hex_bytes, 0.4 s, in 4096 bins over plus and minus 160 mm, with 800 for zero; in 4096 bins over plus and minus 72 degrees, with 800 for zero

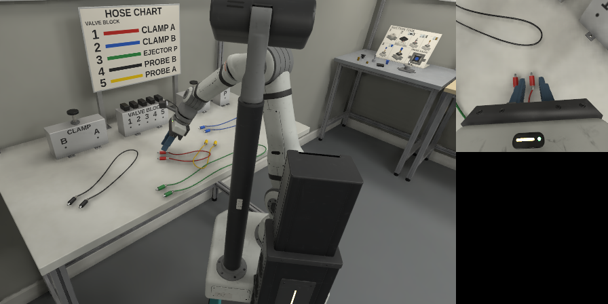R -202 613 981, -50 86 -8, -18 -1 98, 28. Base. Camera 1513, 4 54 84, 100 -7 0

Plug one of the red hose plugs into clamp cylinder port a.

79B7E89077FC80880ABF2800800800
